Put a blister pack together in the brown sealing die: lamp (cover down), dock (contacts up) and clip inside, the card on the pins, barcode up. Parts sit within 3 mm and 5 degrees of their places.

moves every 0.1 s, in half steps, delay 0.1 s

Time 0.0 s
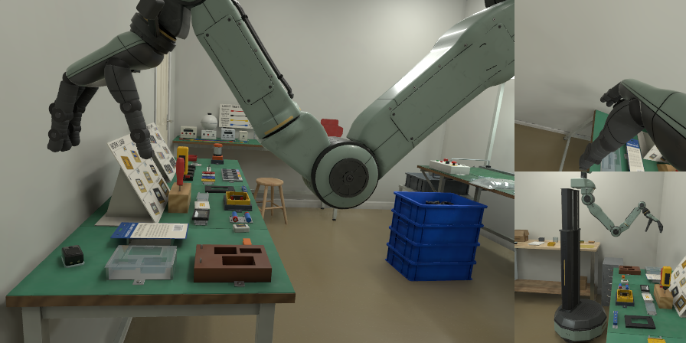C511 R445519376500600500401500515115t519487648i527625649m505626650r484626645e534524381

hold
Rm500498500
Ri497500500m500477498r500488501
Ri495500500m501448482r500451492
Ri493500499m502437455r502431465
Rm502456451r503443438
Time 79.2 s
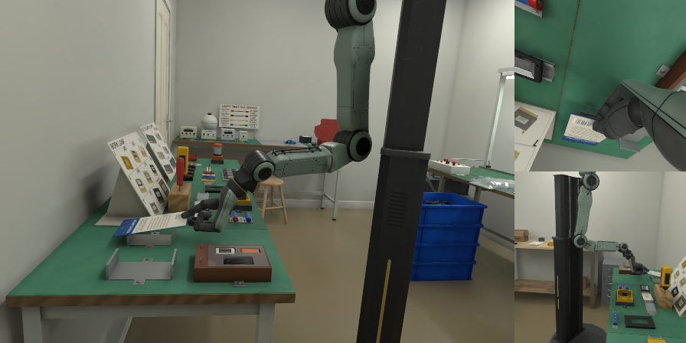C511 R456585492403521509519596481000t520549648i523563649m508554576r486551568e579528528

R557480466498498513500
R570490458
R571494456498500499500
R571496456498500496500
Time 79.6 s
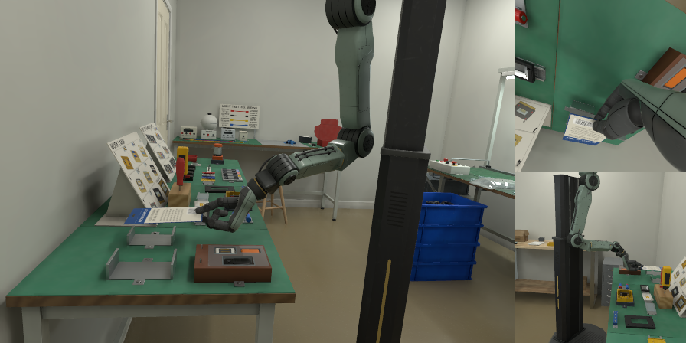C511 R467579485401508508507598479000t520548648i523563649m508554575r486551567e584525537

R570498458
R570498458501500496500
R571498456499500494500
R572498454499500494500
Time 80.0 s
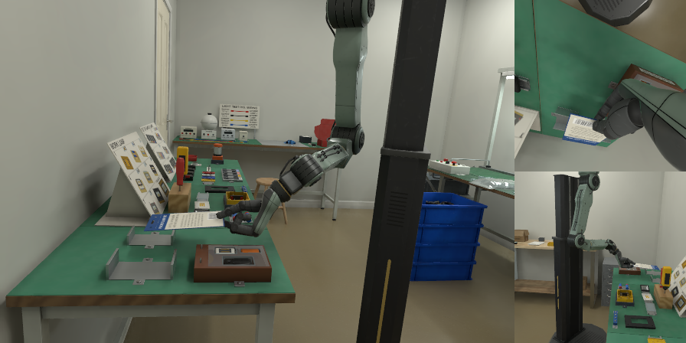C511 R485578475401512508509597478000t520548648i523563649m508554575r486551567e579525545

R572496454499500494500
R575496454499502494500t503517493i502487494
R578498452500502493500
R578502452
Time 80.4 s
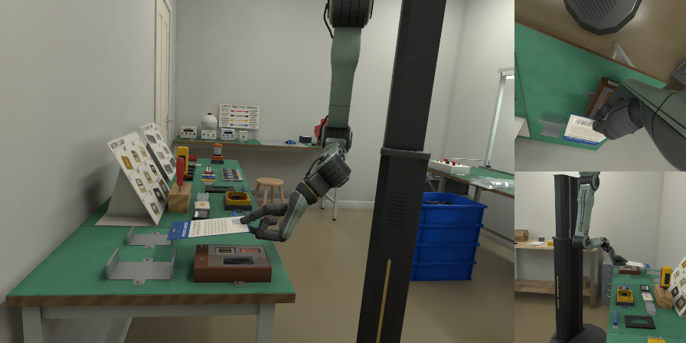C511 R501578465401515508513596477000t520549648i523563649m508554575r486551567e570525546

R571510456499500494500
R559516463
R540516476501502496500
R524510485
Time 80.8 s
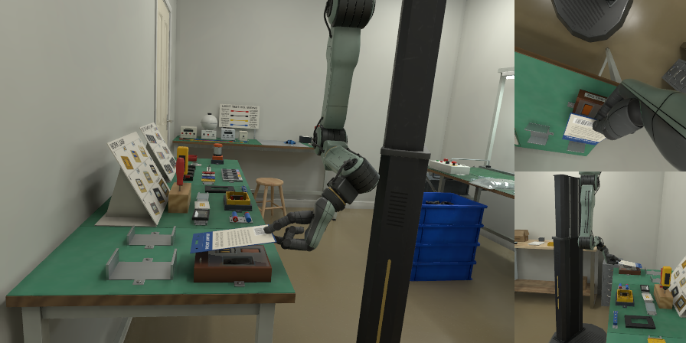C511 R515579457402518508515596476000t520549648i523563649m508554575r486551567e564527540

R510506492
hold
hold
hold
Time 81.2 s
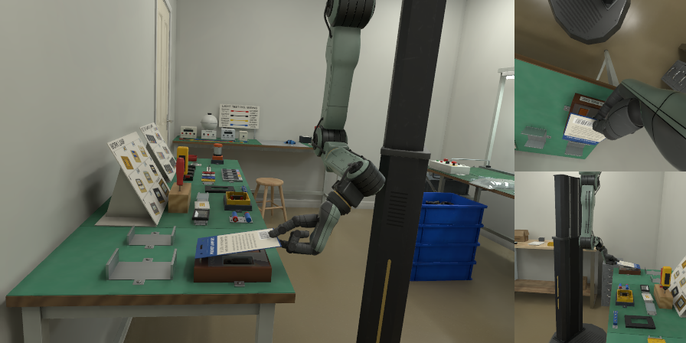C511 R518581455402519509516596476000t520549648i523563649m508554575r486551567e563528537

hold
R500506500502498501500
R500514500502496504500
R500516500
R501518503501498503500
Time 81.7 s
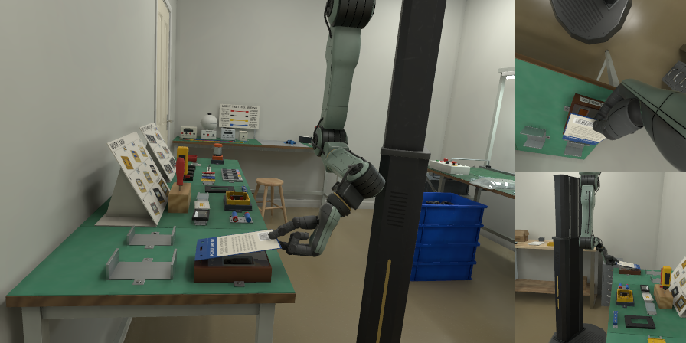C511 R518582455402518508516596477000t520549648i523563649m508554575r486551567e563528537

R502518501
R500516500
R500514500501500496500
R502514501501500491500
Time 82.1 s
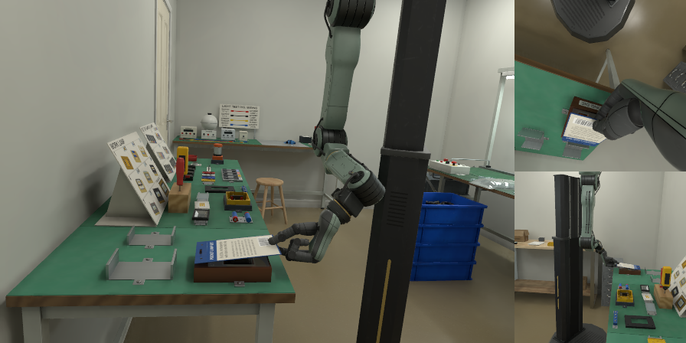C511 R518586455402516507514596478000t520549648i523563649m508554575r486551567e563528536

R500510500502500489500
R500508500502500487500
R500508500502500487500
R500510500502500487500
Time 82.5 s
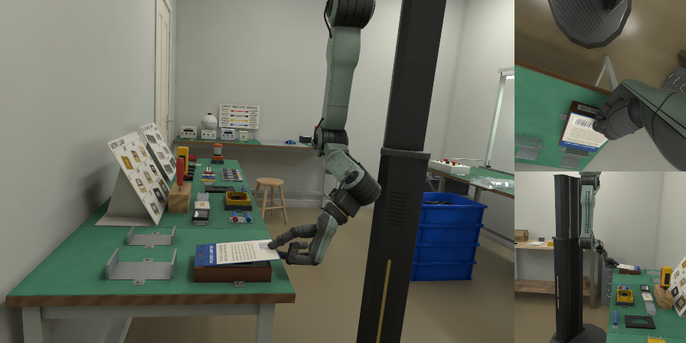C511 R518589455403524507522595479000t520549648i523563649m508554575r486551567e564528536

R500510500500500486500
R500510500500500486500
R500508500502500489500
R500504500503500492500
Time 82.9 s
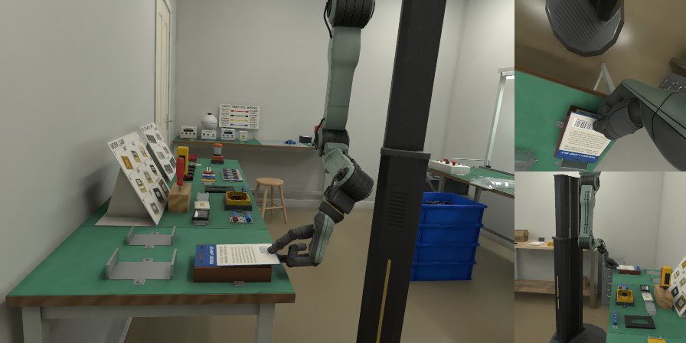C511 R518592455406533507531593479000t520549648i523564649m508554575r486551567e565528536

R500502500
hold
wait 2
Rt504516494
Rt502508498i501492498
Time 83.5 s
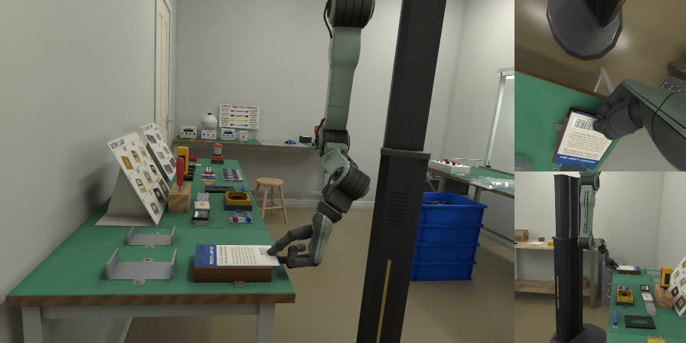C511 R518593455407537508535592481000t520549648i523565650m508554575r486551567e565528535

Rt499500500i500499500
Rt500499500i500501500
hold
Rt500500499i500501499
Rt501499499
Rt500495500i499505500m500500501r500500501
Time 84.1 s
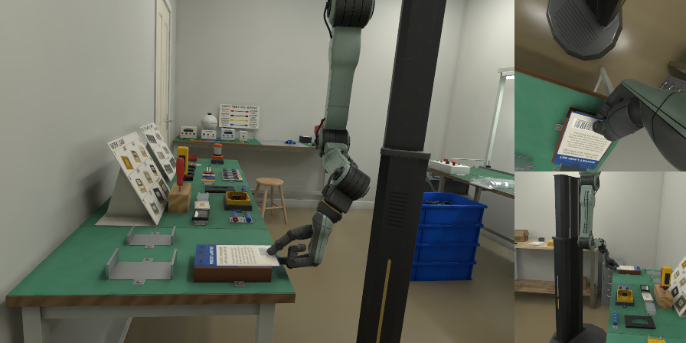C511 R518593455407537508535592481000t520547648i523566649m508554575r486551567e565528535

Rt500491500i498508500m500500502r500498506
Rt500493501i499506501m500498508r500497508
Ri499503501m500498510r500498508
Rm500500506r500499506
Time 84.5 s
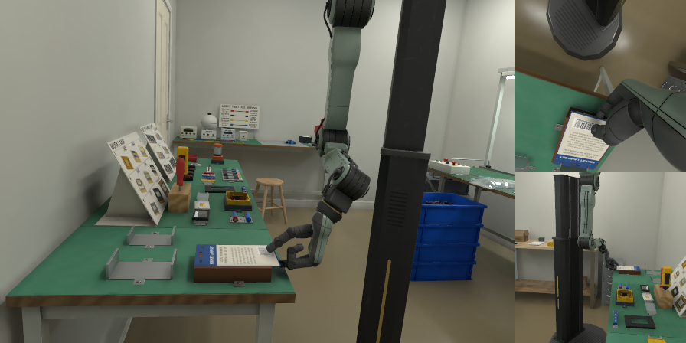C511 R518593455407537508535592481005t520539648i521574650m508553581r487549574e565528535

Rm500501504r500500504
Rm500500503
Rm500499504r500500501
Rm500500502
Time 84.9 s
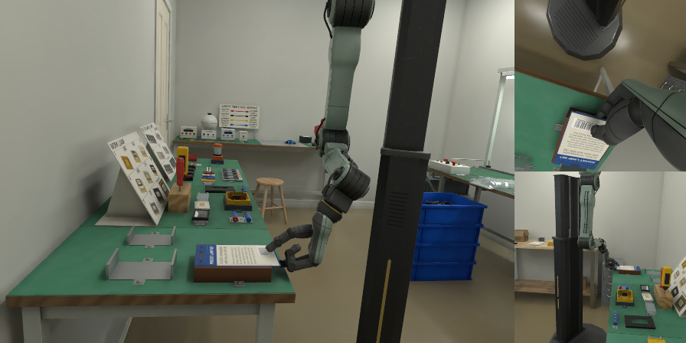C511 R518593455407537508535592481006t520539649i521574650m508552588r487548579e565528535

R506500502m500500501
R515500503
R527498503
R538496504
R537478506t500496500i500503500
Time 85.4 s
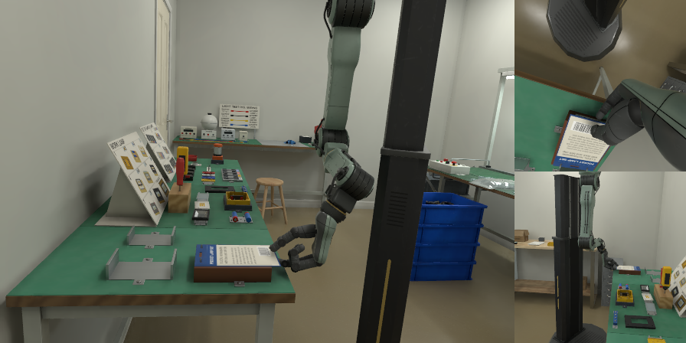C511 R521593455407537508535592481006t520539649i521574650m508552589r487548579e564528536

R527448503t500493500i499507500
R516426501t500490500i499510500
R510416499t500489500i499511500
R504420501
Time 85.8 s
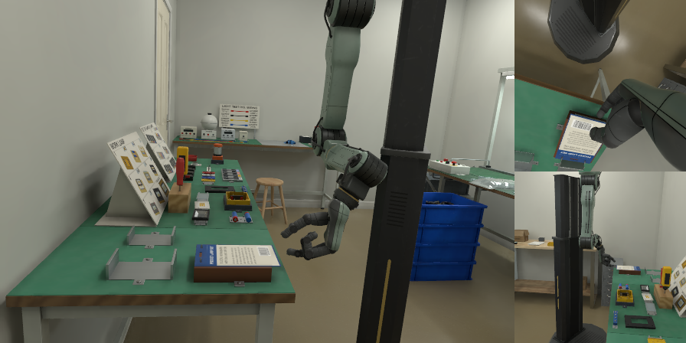C511 R528585456407537507535592481013t520533649i521579650m508552589r487548579e563527538

R504432501
R503450499
R501466498
R500482500
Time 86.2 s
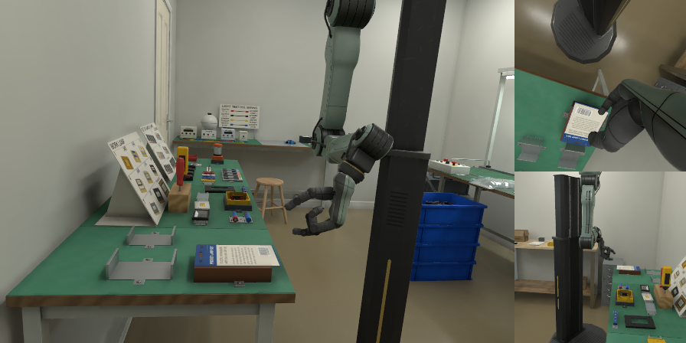C511 R529568456408537507536591481027t520524648i520588650m508552589r487548579e563527538

hold
hold
hold
hold
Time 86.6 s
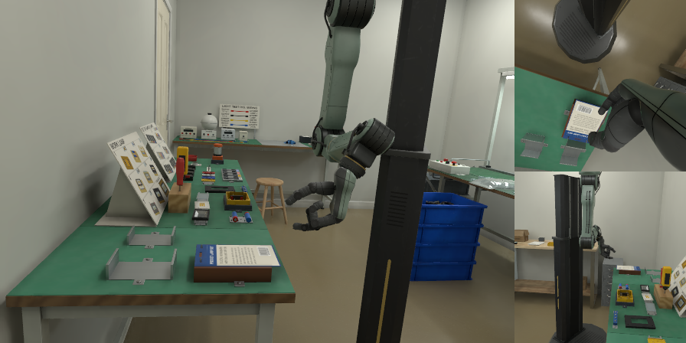C511 R529565456407537508535592481027t520524649i520588650m508552589r487548579e563527537

hold
hold
hold
hold
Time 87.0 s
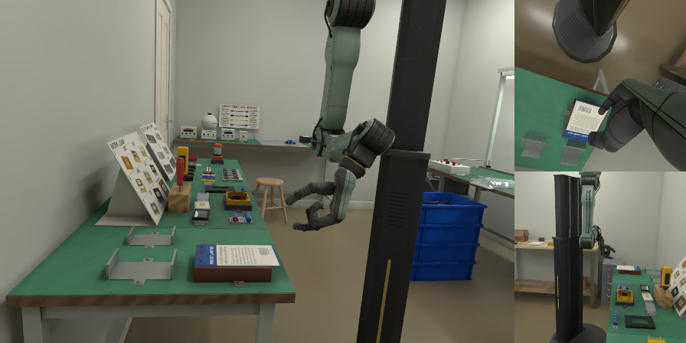C511 R529565456407537508535592481027t520524649i520588650m508552589r487548579e563527537

hold
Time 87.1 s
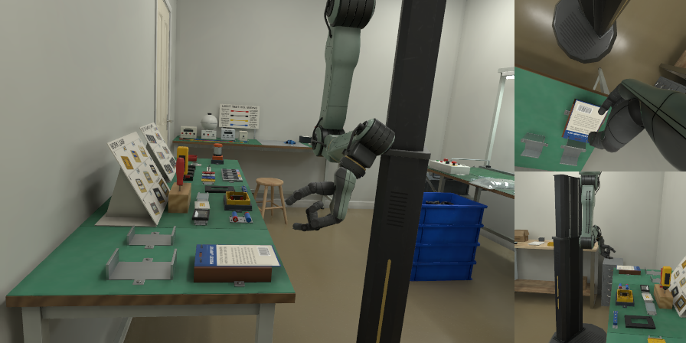C511 R529565456407537508535592481027t520524649i520588650m508552589r487548579e563527537

hold
hold
hold
hold
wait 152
done
